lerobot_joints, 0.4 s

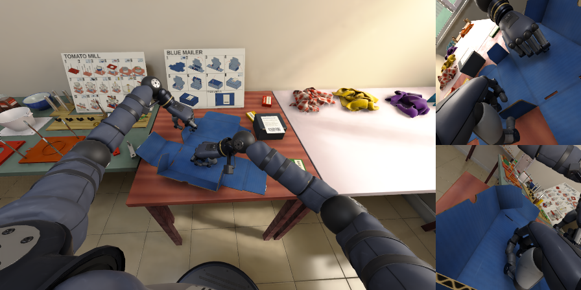R joints 55 4 -68 79 76 -53 -33, 473 190 -2, 1 24 -97, -2 97 24, 0, tips 14 42 103, 20 52 107, 6 44 68, -10 41 60, -22 40 55. L joints 57 41 -37 64 90 -91 -79, 602 304 50, 10 0 -99, -1 100 0, 17, tips 17 -24 107, 17 -70 108, 7 -44 74, -10 -41 66, -21 -39 59. Torso joints 611. Base. Camera 122 20 523, 66 19 -72, 28 -96 0
{"right_j1.pos": 54.7, "right_j2.pos": 4.0, "right_j3.pos": -68.1, "right_j4.pos": 78.5, "right_j5.pos": 76.2, "right_j6.pos": -53.1, "right_j7.pos": -33.3, "right_grip.pos": 0, "right_thumb_x.pos": 14.4, "right_thumb_y.pos": 41.8, "right_thumb_z.pos": 102.8, "right_index_x.pos": 20.4, "right_index_y.pos": 52.0, "right_index_z.pos": 106.9, "right_middle_x.pos": 6.2, "right_middle_y.pos": 44.2, "right_middle_z.pos": 67.7, "right_ring_x.pos": -10.0, "right_ring_y.pos": 41.4, "right_ring_z.pos": 60.5, "right_little_x.pos": -21.8, "right_little_y.pos": 40.1, "right_little_z.pos": 54.8, "left_j1.pos": 56.9, "left_j2.pos": 40.7, "left_j3.pos": -36.7, "left_j4.pos": 63.7, "left_j5.pos": 89.8, "left_j6.pos": -91.5, "left_j7.pos": -79.5, "left_grip.pos": 18, "left_thumb_x.pos": 16.6, "left_thumb_y.pos": -24.4, "left_thumb_z.pos": 106.6, "left_index_x.pos": 17.2, "left_index_y.pos": -69.6, "left_index_z.pos": 107.6, "left_middle_x.pos": 6.5, "left_middle_y.pos": -43.6, "left_middle_z.pos": 74.1, "left_ring_x.pos": -9.7, "left_ring_y.pos": -40.7, "left_ring_z.pos": 66.2, "left_little_x.pos": -21.4, "left_little_y.pos": -39.2, "left_little_z.pos": 59.3, "t1.pos": 611.3, "forward.pos": 0.0, "left.pos": 0.0, "turn_left.pos": 0.0}

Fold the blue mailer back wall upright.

{"right_j1.pos": 52.5, "right_j2.pos": 3.6, "right_j3.pos": -68.1, "right_j4.pos": 75.6, "right_j5.pos": 78.1, "right_j6.pos": -51.7, "right_j7.pos": -37.5, "right_grip.pos": 0, "right_thumb_x.pos": 17.0, "right_thumb_y.pos": 40.0, "right_thumb_z.pos": 104.6, "right_index_x.pos": 20.4, "right_index_y.pos": 50.2, "right_index_z.pos": 106.7, "right_middle_x.pos": 6.3, "right_middle_y.pos": 44.3, "right_middle_z.pos": 67.3, "right_ring_x.pos": -10.0, "right_ring_y.pos": 41.3, "right_ring_z.pos": 60.2, "right_little_x.pos": -21.3, "right_little_y.pos": 40.2, "right_little_z.pos": 54.5, "left_j1.pos": 56.9, "left_j2.pos": 40.2, "left_j3.pos": -36.9, "left_j4.pos": 62.1, "left_j5.pos": 89.5, "left_j6.pos": -91.1, "left_j7.pos": -80.6, "left_grip.pos": 18, "left_thumb_x.pos": 16.6, "left_thumb_y.pos": -24.1, "left_thumb_z.pos": 106.3, "left_index_x.pos": 17.2, "left_index_y.pos": -69.7, "left_index_z.pos": 107.6, "left_middle_x.pos": 6.5, "left_middle_y.pos": -43.4, "left_middle_z.pos": 73.7, "left_ring_x.pos": -9.7, "left_ring_y.pos": -40.8, "left_ring_z.pos": 65.8, "left_little_x.pos": -21.2, "left_little_y.pos": -39.3, "left_little_z.pos": 59.3, "t1.pos": 610.0, "forward.pos": 0.0, "left.pos": 0.0, "turn_left.pos": 0.0}
